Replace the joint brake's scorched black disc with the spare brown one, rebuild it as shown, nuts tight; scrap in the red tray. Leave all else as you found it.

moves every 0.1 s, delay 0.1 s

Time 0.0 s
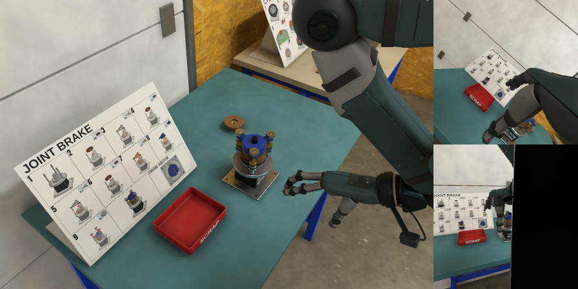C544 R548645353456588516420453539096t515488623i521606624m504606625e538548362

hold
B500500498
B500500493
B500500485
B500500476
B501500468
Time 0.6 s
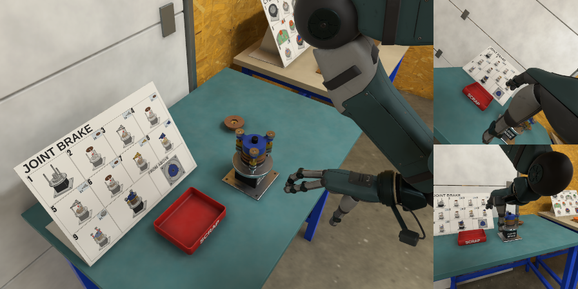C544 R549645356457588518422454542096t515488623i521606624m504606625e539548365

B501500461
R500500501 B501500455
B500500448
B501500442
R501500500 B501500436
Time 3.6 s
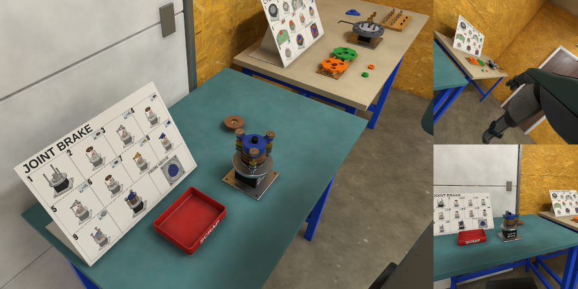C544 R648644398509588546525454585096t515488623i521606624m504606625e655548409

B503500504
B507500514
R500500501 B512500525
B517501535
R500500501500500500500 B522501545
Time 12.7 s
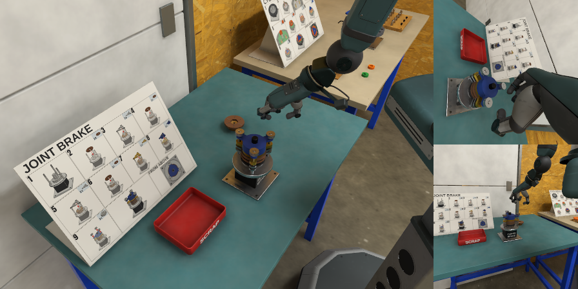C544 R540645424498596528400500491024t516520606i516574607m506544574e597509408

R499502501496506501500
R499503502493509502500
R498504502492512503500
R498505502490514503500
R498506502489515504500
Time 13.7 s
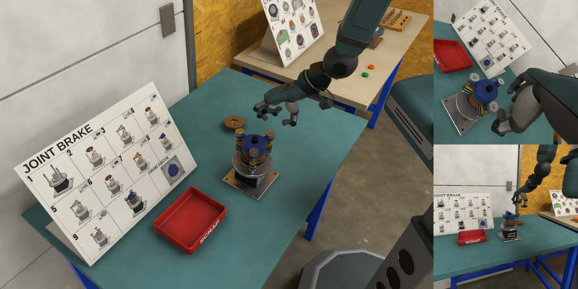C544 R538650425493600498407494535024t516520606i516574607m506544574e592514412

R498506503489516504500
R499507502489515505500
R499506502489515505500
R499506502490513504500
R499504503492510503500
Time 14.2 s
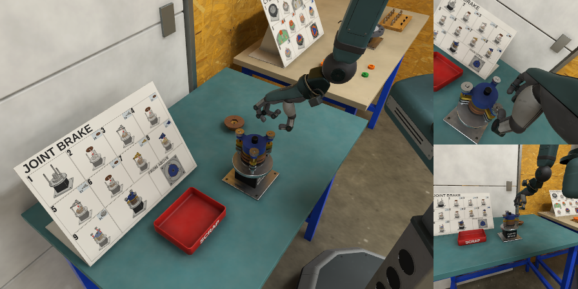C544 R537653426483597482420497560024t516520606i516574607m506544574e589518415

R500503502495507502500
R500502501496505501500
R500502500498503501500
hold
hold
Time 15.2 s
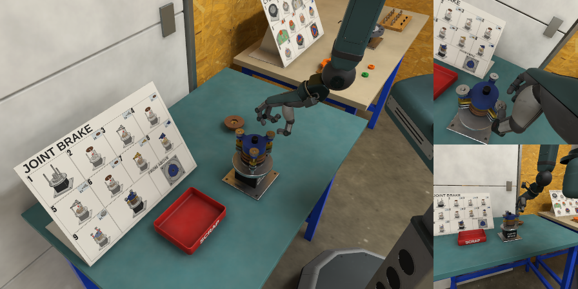C544 R537659426478595476427500568024t516520606i516574607m506544574e584524417

R501510500
hold
hold
hold
Rt501511500i501488500
hold
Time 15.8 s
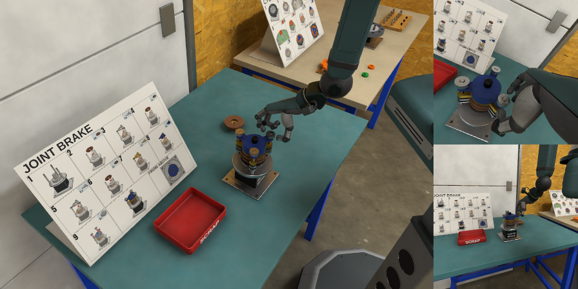C544 R537663426478595476427500568023t516520606i516573607m506544574e583526418

Ri501488500
Rt500499500i500495500
Rt500499498i501496498
Rt501511494i503486491m500500497
Rt503523489i505479485
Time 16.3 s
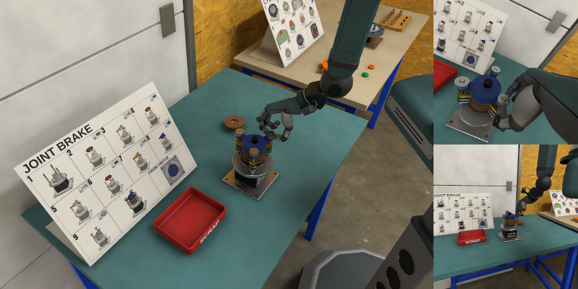C544 R537663427478595476427500568011t517526606i518561608m506543574e583526418

Rt503525487i505477483m500500497
Rt504527485i507473481m500500497
Rt504528484m500500497
Ri507472480m500500497
Rt504527483m500500497
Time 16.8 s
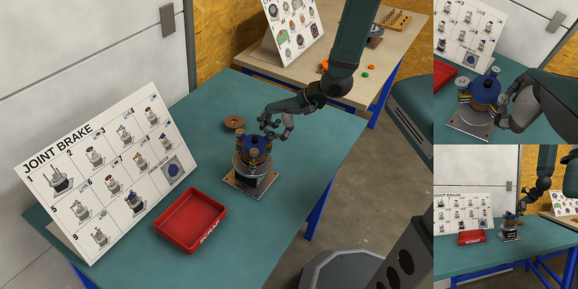C544 R538662426478595476427500568009t516528607i518562609m506544569e583526418

Rt504526484i507473480m500500497
R499500500502497499500t504524485i506473481m500500497
R500499500506491496500i506474481m500500497
R499498499509487494500t503523486i506474482m500501498
R499499499509486493500i506475482
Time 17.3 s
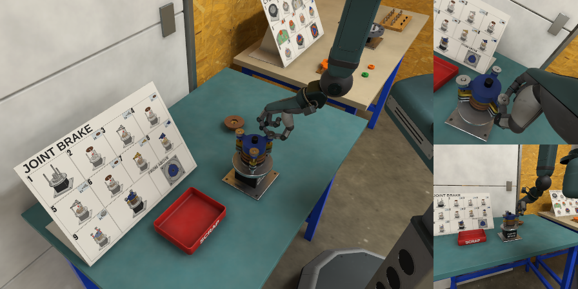C544 R538662426484597480422500563008t518529607i518562609m506544564e584525417

R498498498509485494500t501521487i505476484m500501499
R498498498510485495500t501520488i505477485
R498498497510484495500t500520488i505478485
R498498497510484496500t499519489i505478486
R498498496510484496500
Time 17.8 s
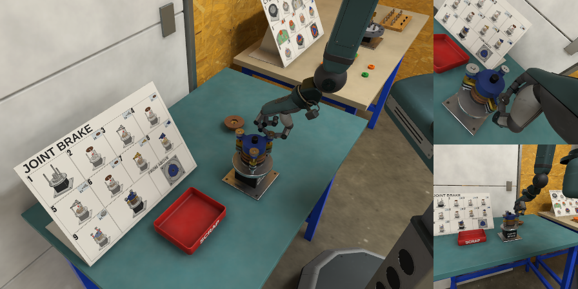C544 R538662427497600493409500541009t521529607i518562609m506545563e584524416

R498498496510484497500t498518489i505479486
R498499495511484497500t499518489i504479487
R498498495511484498500t501517490
R499498496511484498500
R499499497511484498500
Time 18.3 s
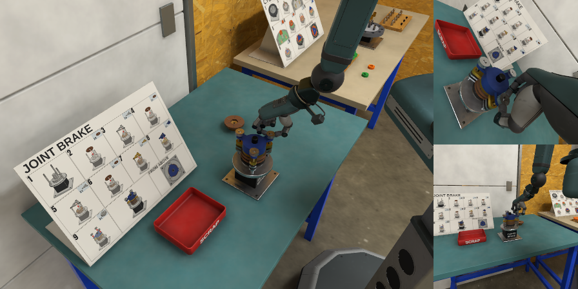C544 R537662427501599511401499517009t518530607i518562609m506545563e584523414

R499499497512484499500t501516490i504480487
R500499496512484500500
R500499496510487500500
Rt498516491
hold
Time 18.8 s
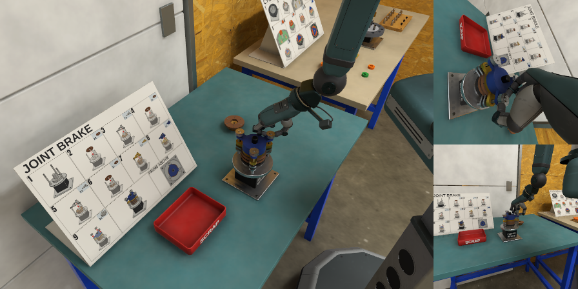C544 R537662428497596528400499493009t521529607i518562609m506545563e583524413

R500499498
hold
R500500499500500500500
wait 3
Rt499510495i503487493
R500499498501499499500t500502499i501497499
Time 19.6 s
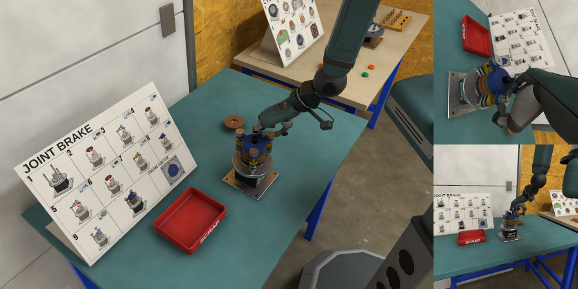C544 R537662427497596528400499493009t520529607i518562609m506545563e583524413

Rt500498500i500501500
R500499499500500499500t500496501i499503500
R500500500496505500500t499492499i499509498m500499502
R501500501491512500500t497490499i499511498m500499506
R501500502485520501500t497496499i499507498m500498507
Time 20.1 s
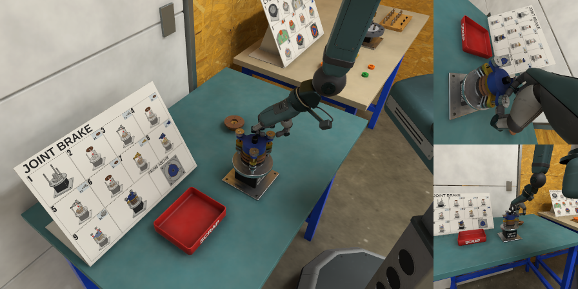C544 R537662427500597523400500500022t519521607i517571608m506544565e584523413

R501499503481526502500t498501499i500501499m500499507
R502500503480530505500m500500505
R503500502479531507500m500501504
R503501501481529508500t499501500
R503500502483526509500
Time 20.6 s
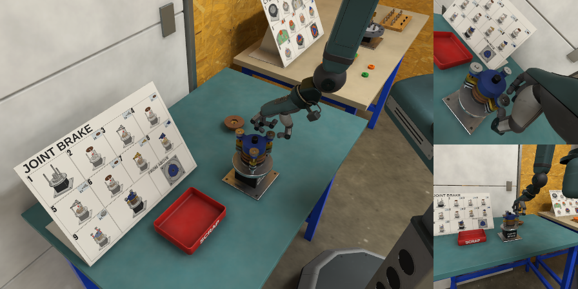C544 R538662426493599488413500549022t517521606i517572607m506544574e584524416

R503501501486521509500
R502500501490516508500
R501500501495509505500
R501500500498503502500
hold
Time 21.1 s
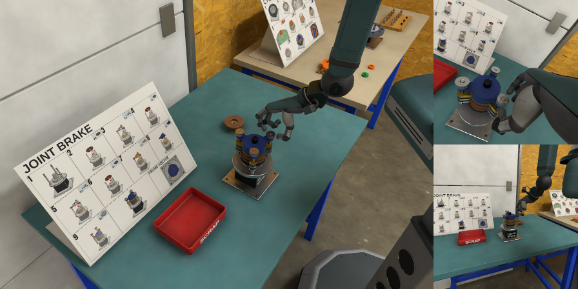C544 R538662426478595477427500568021t516522606i517572607m506544574e583526418

hold
Rt501505500i501494500
Rt501511500i501488500
Ri501488500
R500500500501498499500t500508500i500495500
R499500500504494497500t500500498i501496497
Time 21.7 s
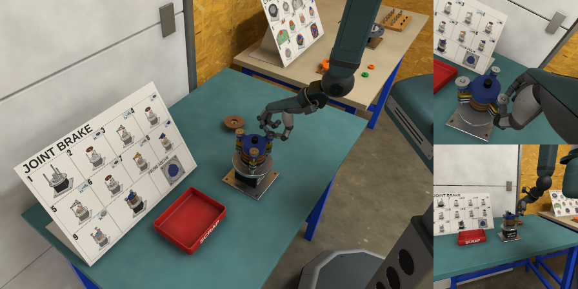C544 R538662426478595477427500568010t517529607i517564609m506544574e583525418

R498500500507490495500t501510494i503486491m500500498
R498500499508487493500t502520487i505477484m500500497
R498499499509486493500t502524487i505476484m500500497
R498500498510485494500t502526484i506473482m500500497
R498500497510485495500t501527483m500500497
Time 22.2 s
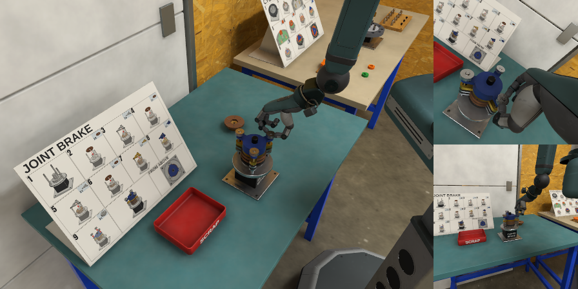C544 R538662427492599486415500553010t520529607i518563607m506544571e584524416

R497500496510485495500m500500497
R497501495510484496500m500500497
R497501495510484496500
R498501495510484496500m500500497
R498502495510484497500
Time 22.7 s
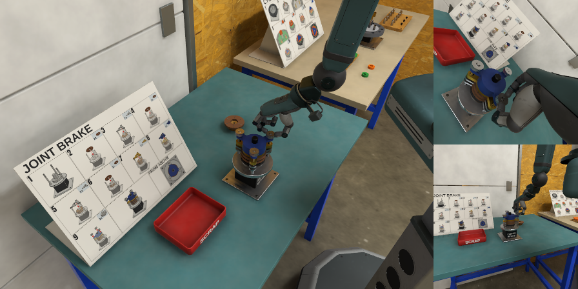C544 R538661428500600502404500529009t522529607i518563608m506544566e585523415

R498502495511484498500t498525484i506474482m500500497
R498502496511484498500
R499502496511484498500
R499502497511485499500t499524484m500501499
R499502498511486499500i506474483
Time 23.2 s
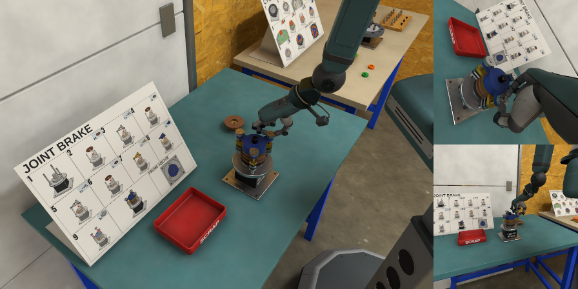C544 R537661427500598521400499503009t518530608i518563608m506544563e584523413

R500502499508490499500t502523485
Ri506475483
hold
hold
R500500499500500500500
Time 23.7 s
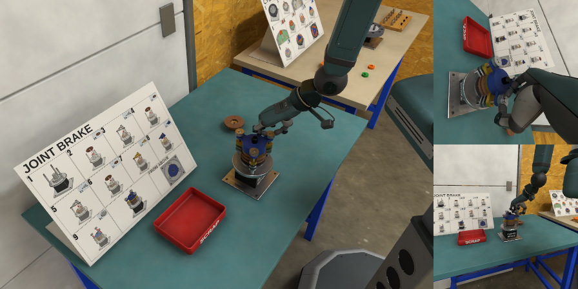C544 R537661427497596529400500492009t517530608i518563608m506545562e584523413

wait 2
R500500500
R500501500t501515491i503484491
R500502500t500503499i500497499
Rt500498500i500501500
Rt500496500i499504500
R500499500t500492499i499508499m500500502
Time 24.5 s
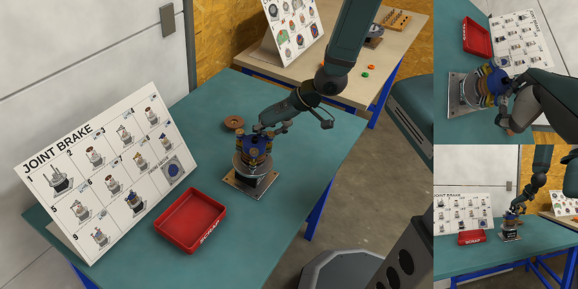C544 R537661427497596529400500492012t516528608i517564609m506545562e583523413

R500490501t501489499i499511499m500499506
R500485500499501500500t500493499i499507499m500498507
R498488497496504501500t501499500m500499507
R496494494493507502500t500502500m500500506
R493498492491510502500i500499500
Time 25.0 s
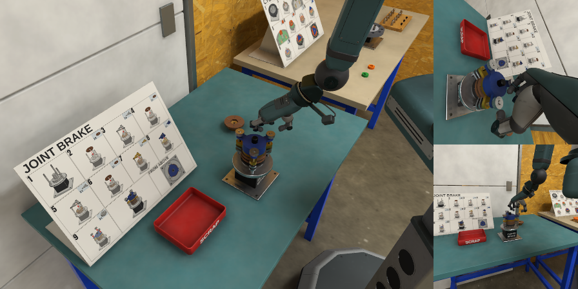C544 R536657426498597525400499496025t516519607i516574608m506543571e586520411

R492499490489511503500
R492499489488512503500m500500501
R492499488488513503500
R492500488488513503500
R492500488488513504500
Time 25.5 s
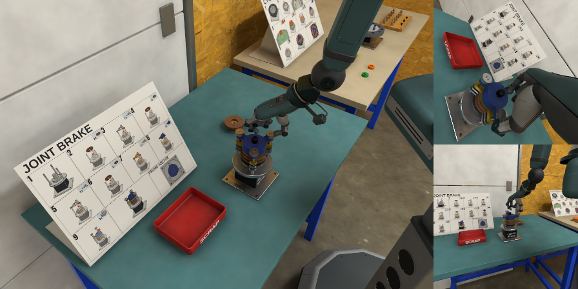C544 R532656420496600506402495518023t516520607i516574607m506543574e585520409

R492500489488513504500
R492500488488513503500
R492500488488512503500
R492500488488512503500
R493501489489512502500
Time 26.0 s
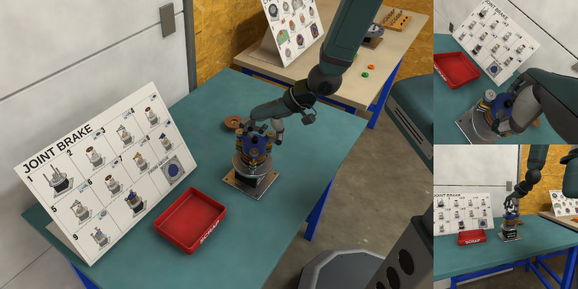C544 R528656413489598486409496540023t516520607i516574607m506543574e584521407

R494502491490510502500
R495506493493507502500
R497510495495505501500
R499514498
R500512500
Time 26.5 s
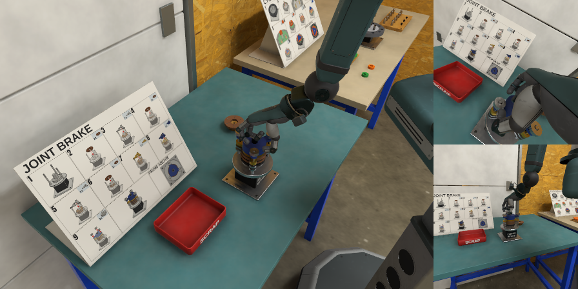C544 R525659409484595474415500553023t516520607i516574607m506543574e580525406

R501507500
hold
hold
R500500500
Rt501508499i501491500
